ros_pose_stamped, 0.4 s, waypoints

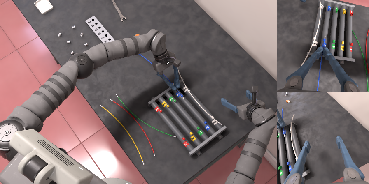R 738 -270 78, 41 57 -71, 80 -60 -2, 100. L 648 -15 57, -18 -54 -82, -95 31 0, 2. Camera 39 -349 1539, 30 28 -91, 58 -81 -6
right_pose: {position: {x: 0.7376, y: -0.2701, z: 0.0781}, orientation: {x: -0.829, y: -0.408, z: -0.337, w: 0.179}}
right_gripper: {position: 0.1002}
left_pose: {position: {x: 0.6477, y: -0.0154, z: 0.0568}, orientation: {x: 0.560, y: -0.773, z: 0.176, w: 0.242}}
left_gripper: {position: 0.0017}

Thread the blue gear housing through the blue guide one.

right_pose: {position: {x: 0.7370, y: -0.2694, z: 0.0786}, orientation: {x: -0.829, y: -0.408, z: -0.337, w: 0.179}}
left_pose: {position: {x: 0.6445, y: -0.0229, z: 0.0557}, orientation: {x: 0.565, y: -0.769, z: 0.177, w: 0.241}}
left_gripper: {position: 0.0000}
